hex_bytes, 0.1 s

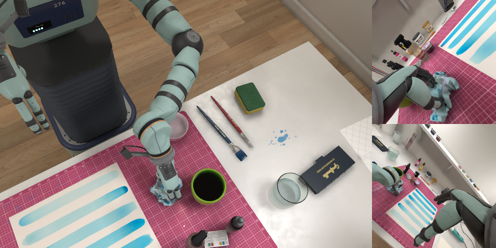R -256 489 280, 0 100 0, 52 0 -85, 81, tips 13 -10 103, 18 89 104, 3 90 105. L -6 814 217, 0 100 0, -52 0 86, 34, tips 13 -16 104, 18 -62 104, 4 -62 105. Camera 1579, 5 89 45, 100 -5 0

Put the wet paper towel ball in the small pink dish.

8008008008008008000008008008008008008008008008008177AB80080080080092880080080080080A80F7F47EE807
